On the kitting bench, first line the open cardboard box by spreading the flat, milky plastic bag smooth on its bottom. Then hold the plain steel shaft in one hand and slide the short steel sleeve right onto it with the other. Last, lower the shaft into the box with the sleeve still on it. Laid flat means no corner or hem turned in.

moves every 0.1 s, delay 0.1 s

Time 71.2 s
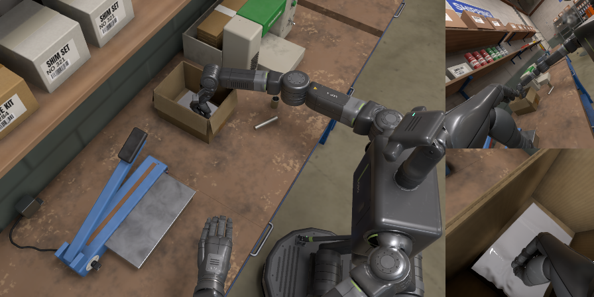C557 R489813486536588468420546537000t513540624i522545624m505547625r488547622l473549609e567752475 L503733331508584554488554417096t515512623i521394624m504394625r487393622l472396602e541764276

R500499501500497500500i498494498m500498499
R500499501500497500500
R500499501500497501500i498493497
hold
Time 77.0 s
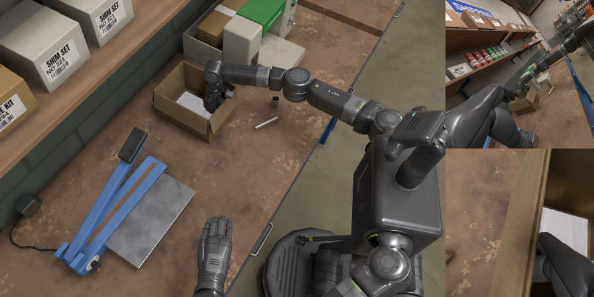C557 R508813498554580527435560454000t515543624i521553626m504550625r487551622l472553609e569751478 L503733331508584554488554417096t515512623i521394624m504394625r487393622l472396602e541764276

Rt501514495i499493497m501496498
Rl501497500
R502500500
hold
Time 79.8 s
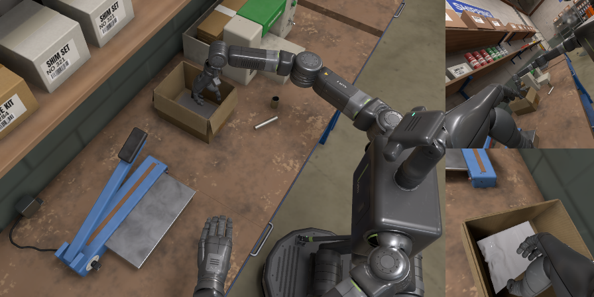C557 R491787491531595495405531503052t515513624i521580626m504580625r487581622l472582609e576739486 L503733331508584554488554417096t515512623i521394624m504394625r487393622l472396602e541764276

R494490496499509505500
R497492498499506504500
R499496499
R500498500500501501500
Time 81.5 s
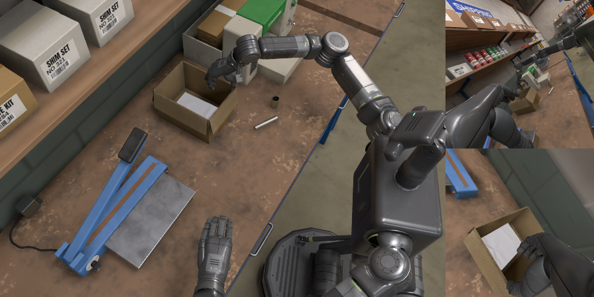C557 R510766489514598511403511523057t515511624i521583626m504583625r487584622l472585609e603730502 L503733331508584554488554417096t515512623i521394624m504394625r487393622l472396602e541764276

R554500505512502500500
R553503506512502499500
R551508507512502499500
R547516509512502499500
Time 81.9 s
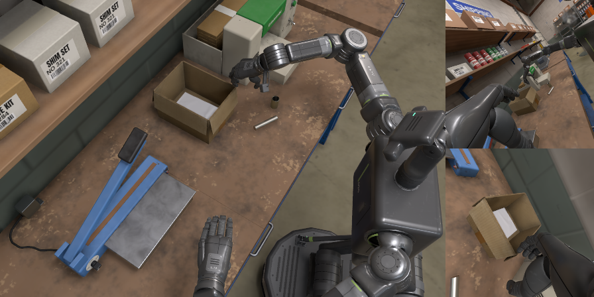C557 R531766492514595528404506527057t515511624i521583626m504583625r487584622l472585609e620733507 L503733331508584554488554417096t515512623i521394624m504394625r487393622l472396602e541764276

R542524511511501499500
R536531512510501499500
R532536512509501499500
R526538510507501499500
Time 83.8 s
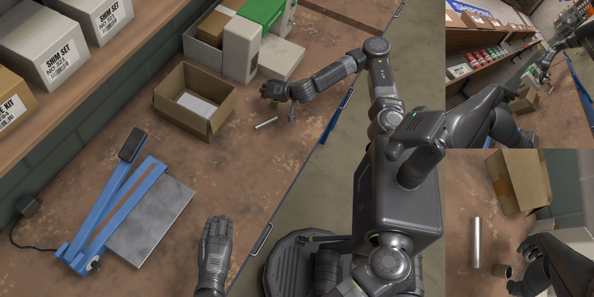C557 R557796500516587547405501531057t515511624i521583626m504583625r487584622l472585609e641743508 L503733331508584554488554417096t515512623i521394624m504394625r487393622l472396602e541764276

R501504502t500503500i500497500m500497500r500497500l500498500
R502510506t500504500i500499500m500499500r500496500l500497500
R504517509t500509500i500496500m500498500
R504521511501500501500t500501500i500499500
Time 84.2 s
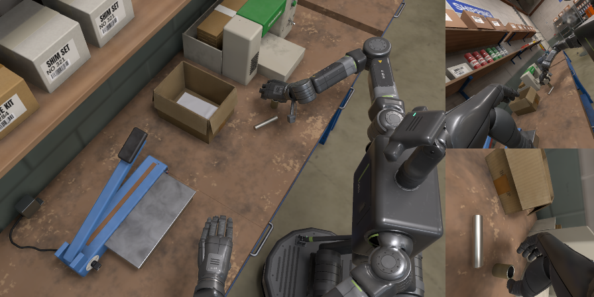C557 R557800502516587547405501531051t515515624i521581626m504581625r487580622l472582610e642744508 L503733331508584554488554417096t515512623i521394624m504394625r487393622l472396602e541764276

R504522512t500505500i500496500m500498500
R504520511t500497500i500499500
R503515509
R503511507
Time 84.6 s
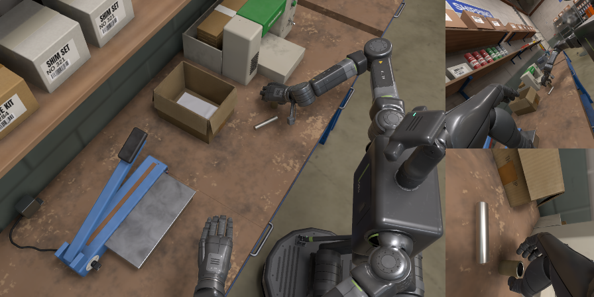C557 R559808507515586548405500531048t515516624i521579626m504580625r487580622l472582610e644744508 L503733331508584554488554417096t515512623i521394624m504394625r487393622l472396602e541764276

R502506503
hold
hold
hold
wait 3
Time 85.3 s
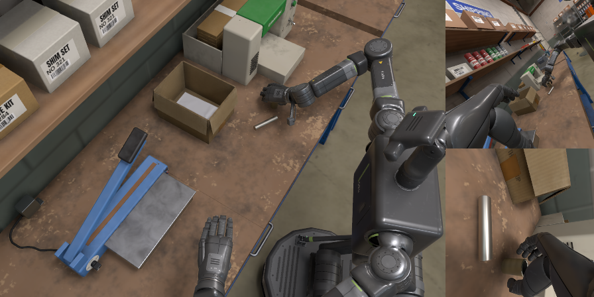C557 R559810508515586548405499531050t515515624i521579626m504580625r487580622l472582610e645745508 L503733331508584554488554417096t515512623i521394624m504394625r487393622l472396602e541764276

hold
Rt500505500i500494500m500495500r500494500l500496500
Rt500511500i500489500m500489500r500489500l500490500
Rt500512500i500488500m500488500r500488500l500489500
Rt500511500i500488500m500488500r500488500l500489500
Rt500497500i500494500m500495500r500495500l501495500
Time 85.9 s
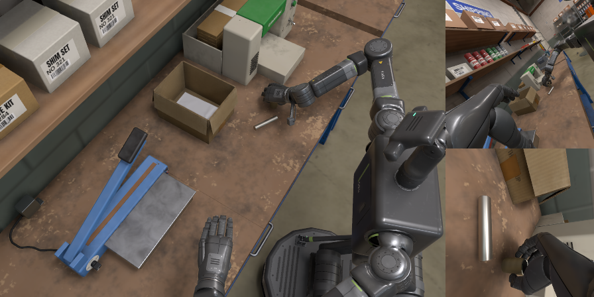C557 R559810508515586548405499531028t515524625i521568626m504567625r487567622l472571610e645745508 L503733331508584554488554417096t515512623i521394624m504394625r487393622l472396602e541764276

R500499499t500495500i500499499m500495500r500496500l501494500
Rt501508498i500495498m500500499r500496500l500494500
Rt502519496i499493498m500498499
Rt502524494i499488497m500497498
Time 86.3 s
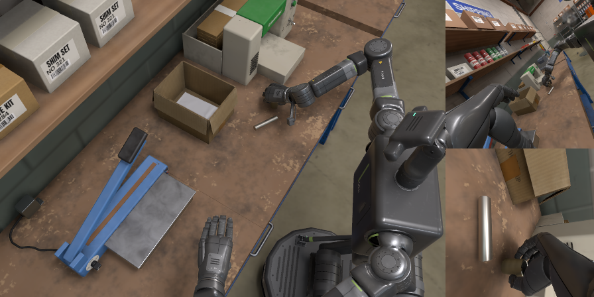C557 R559810508515586548405499531027t515524624i521566625m504565625r487562622l472564610e644745508 L503733331508584554488554417096t515512623i521394624m504394625r487393622l472396602e541764276

Rt501520495m500495498
Ri499485496m501494498r500499500l500499500
hold
hold
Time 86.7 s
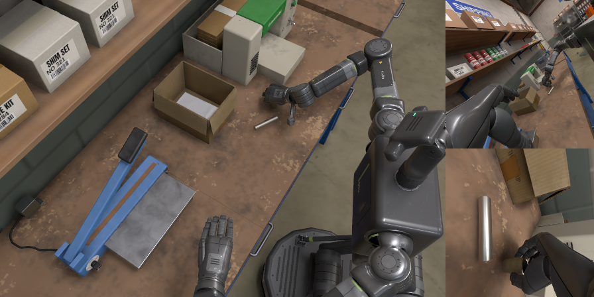C557 R559810508515586548405499531025t514525624i521566626m504565625r487560622l472562610e644745508 L503733331508584554488554417096t515512623i521394624m504394625r487393622l472396602e541764276

hold
R501495499
R500490499
R500481498
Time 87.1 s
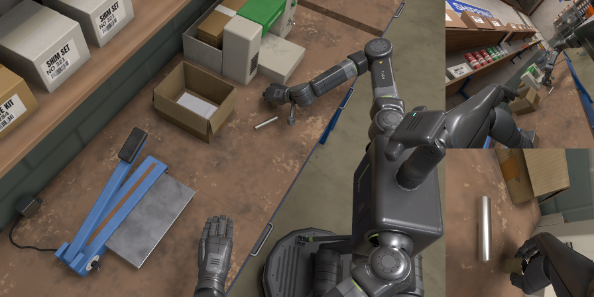C557 R559808508515586548405500531025t514525624i521566626m504565625r487560622l472562610e645744508 L503733331508584554488554417096t515512623i521394624m504394625r487393622l472396602e541764276

R499476495
R496474488500499500500
R491476480500498500500
R485481469500497500500
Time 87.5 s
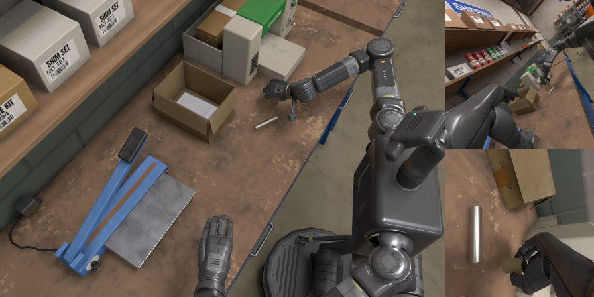C557 R557799503514586548405499530025t514525624i521566626m504565625r487560622l472562610e644744508 L503733331508584554488554417096t515512623i521394624m504394625r487393622l472396602e541764276

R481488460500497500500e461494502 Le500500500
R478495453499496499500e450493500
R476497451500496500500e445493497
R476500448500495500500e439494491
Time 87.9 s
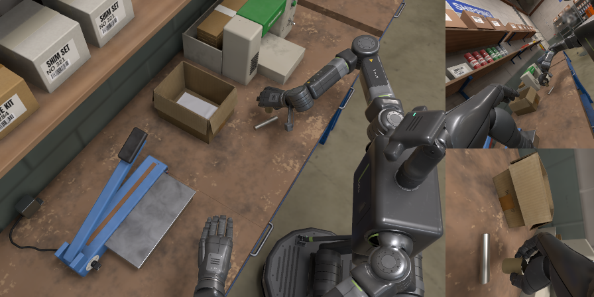C557 R548796485512587549403500525025t514525624i521566626m504565625r487560622l472562610e625742508 L503733331508584554488554417096t515512623i521394624m504394625r487393622l472396602e541764276

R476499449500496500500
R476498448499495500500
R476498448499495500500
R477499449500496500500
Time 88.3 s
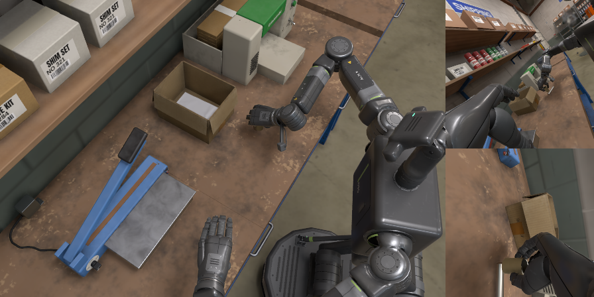C557 R538796464509587549402500518025t514525624i521566626m504565625r487560622l472562610e600740502 L503733331508584554488554417096t515512623i521394624m504394625r487393622l472396602e541764276

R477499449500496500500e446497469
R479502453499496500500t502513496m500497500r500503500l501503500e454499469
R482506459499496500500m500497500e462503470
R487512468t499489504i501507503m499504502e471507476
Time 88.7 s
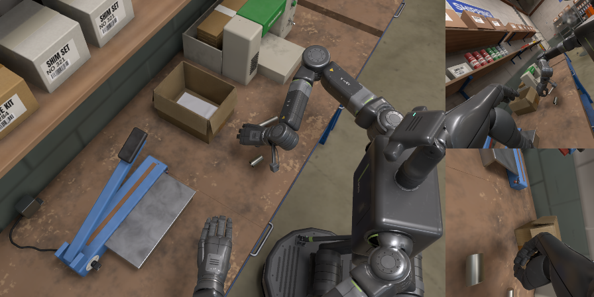C557 R528797445507587549401501513000t516543620i520554622m505559624r487562622l473564610e581740490 L503733331508584554488554417096t515512623i521394624m504394625r487393622l472396602e541764276

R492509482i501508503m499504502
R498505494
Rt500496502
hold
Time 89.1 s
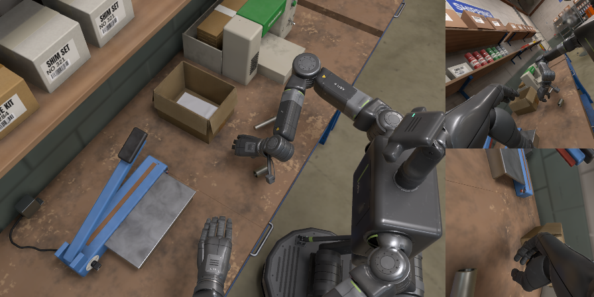C557 R526800440506587549401500512016t515532624i521562625m504562626r487563622l473565610e576741486 L503733331508584554488554417096t515512623i521394624m504394625r487393622l472396602e541764276

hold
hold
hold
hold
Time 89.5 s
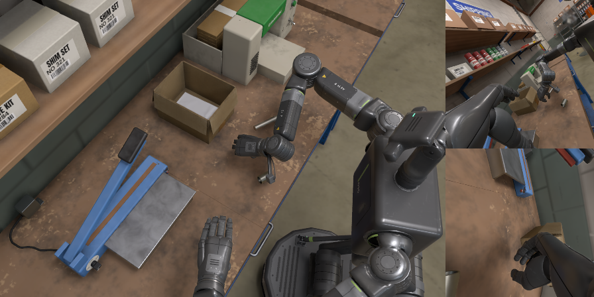C557 R526800440506587549401500512016t515532625i521562625m504562626r487563622l473565610e576742486 L503733331508584554488554417096t515512623i521394624m504394625r487393622l472396602e541764276

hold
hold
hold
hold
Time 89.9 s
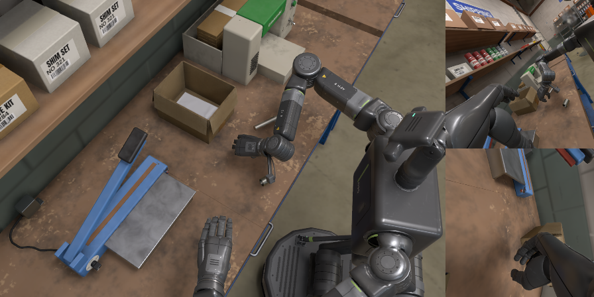C557 R526800440506587549401500512016t515532625i521562625m504562626r487563622l473565610e576742486 L503733331508584554488554417096t515512623i521394624m504394625r487393622l472396602e541764276

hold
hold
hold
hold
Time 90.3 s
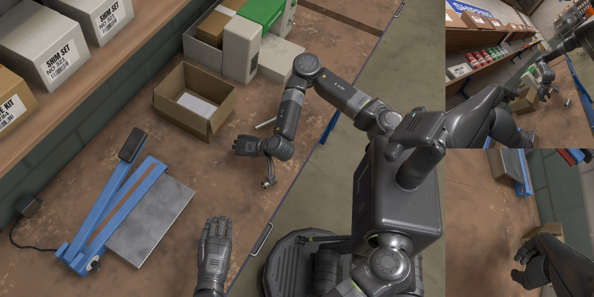C557 R526800440506587549401500512016t515532625i521562625m504562626r487563622l473565610e576741486 L503733331508584554488554417096t515512623i521394624m504394625r487393622l472396602e541764276

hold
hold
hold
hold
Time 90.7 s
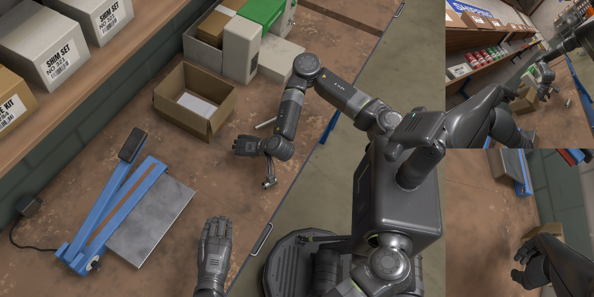C557 R526800440506587549401500512016t515532625i521562625m504562626r487563622l473565610e576741486 L503733331508584554488554417096t515512623i521394624m504394625r487393622l472396602e541764276

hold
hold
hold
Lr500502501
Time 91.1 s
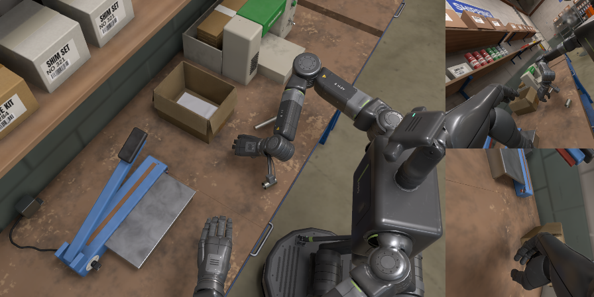C557 R526800440506587549401500512016t515532625i521562625m504562626r487563622l473565610e576741486 L503733331508584554488554417096t515512623i521394624m504394625r487393622l472396602e541764276

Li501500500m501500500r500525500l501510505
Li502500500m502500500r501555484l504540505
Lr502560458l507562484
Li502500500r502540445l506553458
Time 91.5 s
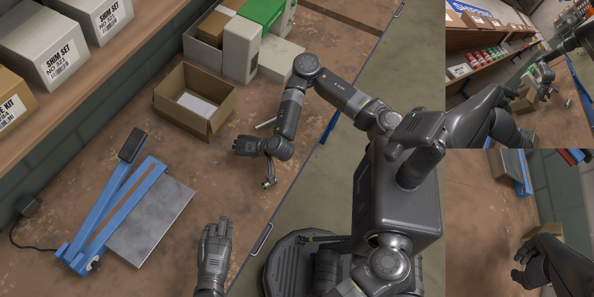C557 R526800440506587549401500512016t515532625i521562625m504562626r487563622l473565610e576741486 L503733331508584554488554417096t515512623i523395624m506394625r488446607l476435607e541764276

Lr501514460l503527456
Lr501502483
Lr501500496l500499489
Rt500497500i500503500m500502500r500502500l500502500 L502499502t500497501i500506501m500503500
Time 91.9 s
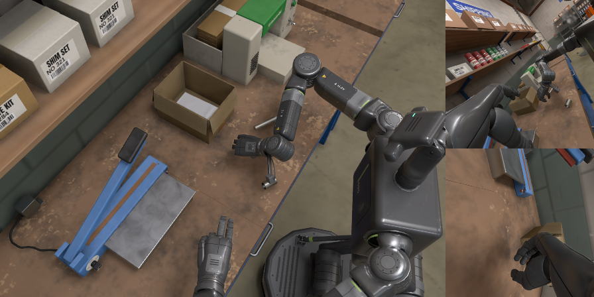C557 R526800440506587549401500512016t515532625i521562625m504562626r487563622l473565610e576741486 L503733331508584554488554417096t515512623i524395624m506394625r490460567l478462563e541764276

R503498504499502501500t500492500i500508500m500508500r500508500l500508500 L503501504499499499500t500491501i500512501m500509500r500500499
R506497509498505502500t500486500i500514500m500513500r500513500l500511500 L505504508499498498500t500489501i500514501m500512500
R510496516496508503500l500511500 L508507513498497497500t500489500i500512500m500512500
R513495523495511505500r500507500 L511511519496496496500t500489500i500511500m500512500
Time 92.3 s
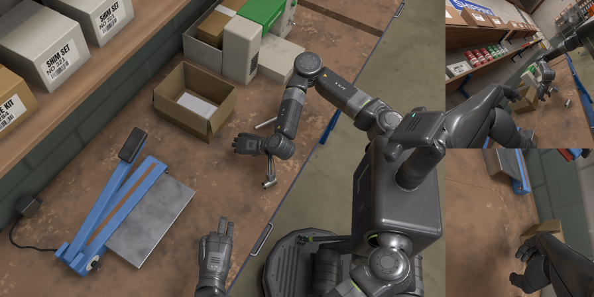C557 R528799443507588546402498518039t515520625i521574626m504574626r487574622l473575610e579742489 L504735334509585553491553416079t515501624i524409626m506405625r490460566l478461560e542766276

R516494529493514506500 L514514525495495494500t500488500i500504500m500512500
R518494533492516506500 L517518530495494493500t500493500i500504500m500505500
R519494533492517507500e532499520 L518520532495493492500t500495500i500502500m501504500
R519495533493517507500 L518521533494492492500t500495500i500504500m500502500r500500499l500500499
